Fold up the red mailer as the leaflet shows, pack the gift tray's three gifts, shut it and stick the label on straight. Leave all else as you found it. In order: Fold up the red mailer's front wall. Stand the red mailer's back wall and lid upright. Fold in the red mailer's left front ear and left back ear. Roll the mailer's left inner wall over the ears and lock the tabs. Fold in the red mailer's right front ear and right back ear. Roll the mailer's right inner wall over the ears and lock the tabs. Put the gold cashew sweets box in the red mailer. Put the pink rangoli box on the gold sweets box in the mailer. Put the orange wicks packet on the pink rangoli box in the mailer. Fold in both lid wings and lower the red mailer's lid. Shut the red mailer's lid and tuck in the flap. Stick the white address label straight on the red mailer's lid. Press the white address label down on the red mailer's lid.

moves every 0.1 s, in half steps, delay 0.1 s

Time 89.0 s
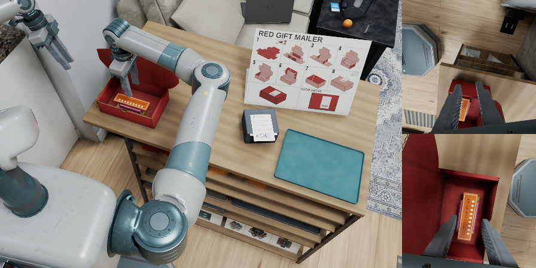C558 R445745455503600500468501405050e513678406 L385738474530595489501511599029e310670416

R627404507493500486500 L611432522522542557505e672422567
R631416523492500485500 L610432529522540557500e684424556
R625430539493500486500 L605438538521536550505e689434545
R596458557494500489500 L589464553515526534500
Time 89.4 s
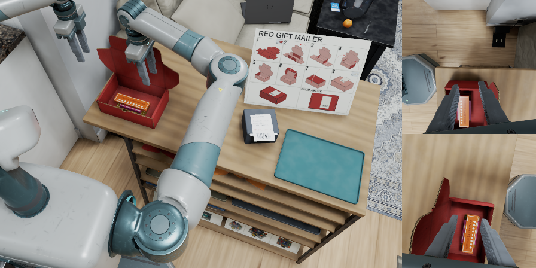C558 R464729456510599497468500405046e522668403 L401729478501600496521503598039e334659427

R566494570498500493497 L568498562510516522500
R538534557498500496497 L539538550
R521562534500500497497 L512564532
R511566512 L497566513
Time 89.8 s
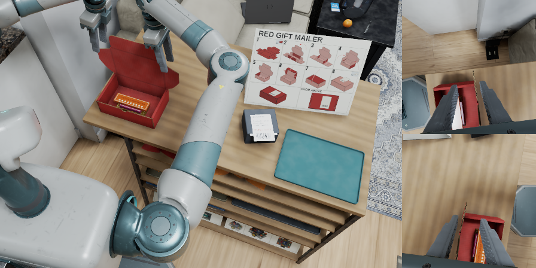C558 R477726465514599493468498405043e521665403 L414726487485599503532502595044e357655431

R507554498501500498497e499528502 L492552503501500498495
R505536494 L494534498
R505522494503500500461 L495520496501500498460
R503512497 L500512497500500500460
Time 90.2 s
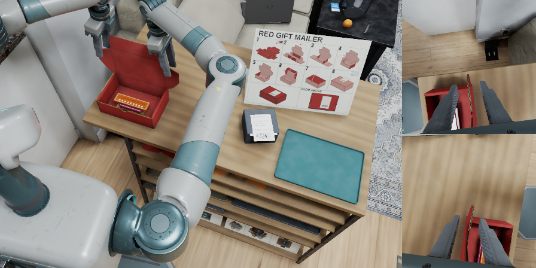C558 R478736467515599493468498405025e521670403 L413736489485599503532502595044e358661432

L501506498500500500460
L501500498500500500471
hold
hold
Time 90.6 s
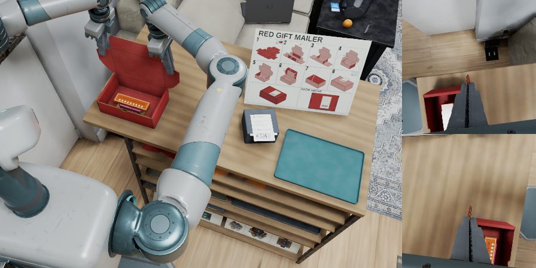C558 R479736467515599494468499405002e521670403 L413737489485599504532502595002e358662432

hold
hold
L500498497
hold
L501498496
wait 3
R493504486503530500500 L500498484504470498500e504494501
R488504477507560498500 L499498473507440498500
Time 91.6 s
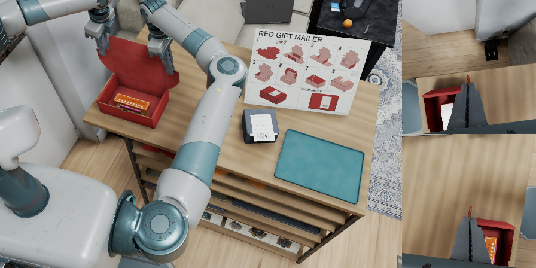C558 R479736467515599494465500406002e521670403 L413737489485599504529501596002e357662432

R482506469511584499500 L497500463510416495500
R478506465513592501500 L498500459509406492500
R473508466511596502500e512514495 L501502459508404491500
R471508469513598503500e515512495 L506502460506402490500
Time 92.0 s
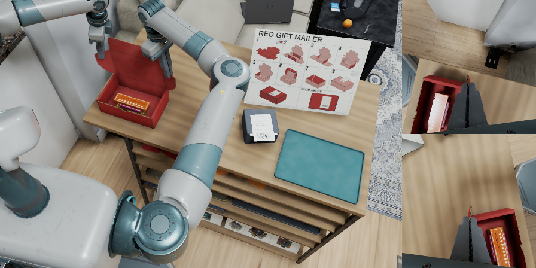C558 R476737462513599494426506433002e524672402 L412738483487599503482495598002e352661432

R470510474513598506500e518512494 L510502461508402488500
R468510475515598507500 L513502461507402485500e474502496
R466510478516598509500 L514504462507402485500e473502495
R466510481518598510500 L516504466506402484500e471502494
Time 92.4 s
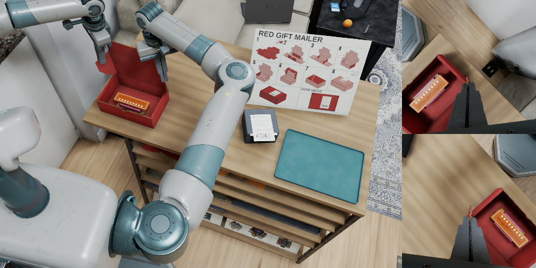C558 R472737459508600496404507475002e527672401 L414738478492600502439493579002e349661431

R466510487516596512500 L518502470504404483500e477504496
R467510490515592513500 L518502476503406481500e477508496
R471514488522574511500 L514504475510426479500e463504491
R477518480530552505500 L505510473520448480500
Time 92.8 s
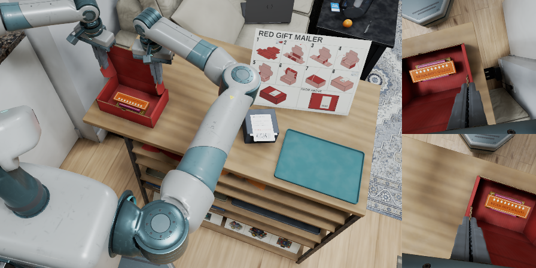C558 R467738457502600503404502526002e530674400 L417739474500600504407499537002e343661430

R481528470541530496500 L495520466535472480500
R485534463549514489500 L489526461544486480500
R487536463546504487500 L487528463543496484500
R490534465537498487500 L489526467537502487500
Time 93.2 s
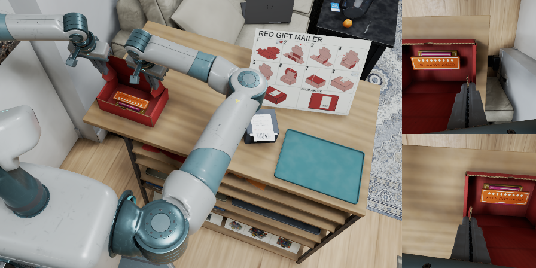C558 R464742453508595529409495541002e535677397 L416743469511595529403505522002e329662425

R494530471532498488500 L491524474532504491500
R497532473532496485500 L491526477533506492500
R497538473535494480500 L488534477538508493500
R496546470542490476500 L485542474546510492500
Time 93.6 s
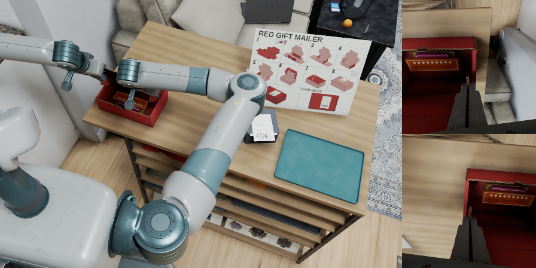C558 R463746449514588546408495539002e535679397 L415747466516588545403505525002e323666423

R496550470545490473500 L488546474552510492500
R498550472544492474500 L490546475552508492500e476590485
R500542479535496480500 L494536482542506491500
R500532484527498487500 L498524487529502494500
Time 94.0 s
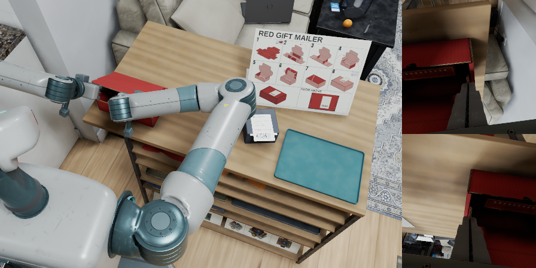C558 R462754446523570567405499533002e530687399 L413755462523571567405501531002e317679420

R501520490515500495500 L501512493517502496500
L501504496507500498500
L501500496
hold
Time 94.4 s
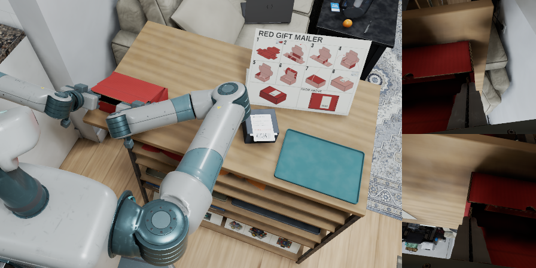C558 R462756445525562574405500532002e527692399 L412757461525563574405500532002e316687419

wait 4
L503496497
hold
hold
L503498497500500500518
hold
hold
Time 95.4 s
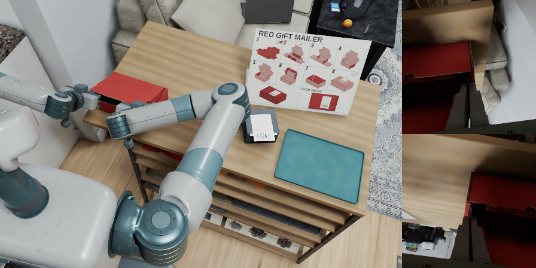C558 R462756445525562574405500532002e527692399 L413757461525562574405500532019e316687419

hold
L497486485
L489466461
L484454449e482478493
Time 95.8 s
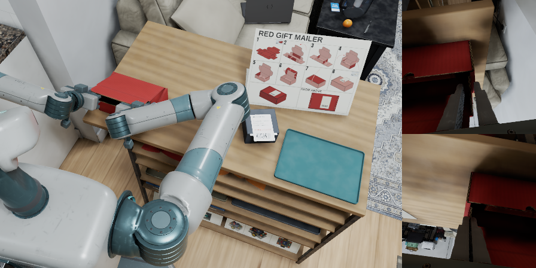C558 R462756445525562574405500532002e526692400 L412757461525563574405500532020e316687419

L485458450e483474496
Re502494501 L474468469e471476485
L447476497499500502500e439474466
L441482525491508498500e414470444
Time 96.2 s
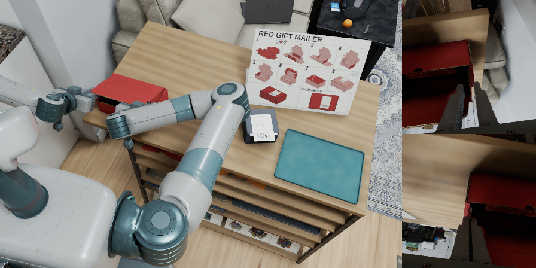C558 R462756444525562574405500532002e526691400 L409750454525562574405500532020e311683416

L460488550477522493500e406466434
L489488565465534485510e418464439
L509484566462536483500e449460461
Re501502498 L517480557466532481500e478450483
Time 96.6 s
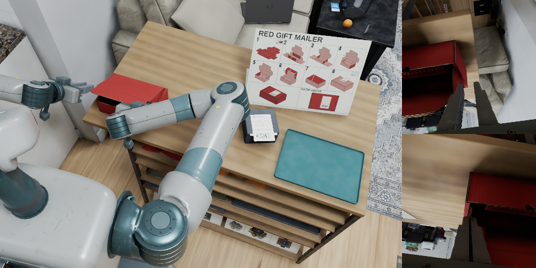C558 R462756444525562574405500532002e526691400 L402749460532569565409505540029e300679409

Re501504498 L516478548472528484500e498444499
L514482542475526486500e509442508
L513484540476524488500e521454516
L510484540476522488515e525472519
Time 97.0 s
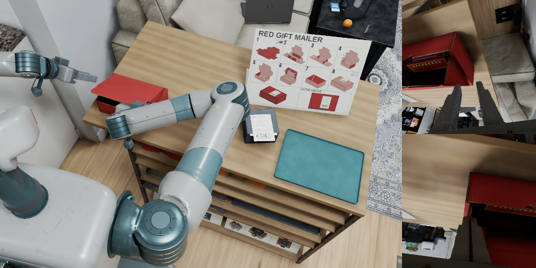C558 R462756444525562574405500532002e526691400 L404747468548575545418522553030e297671407

L511484542476522488500e527498521
L514484542476524488500e526524522
L517484538476526488500e533546529
R503502497e501496498 L518484534475526486500e539560531
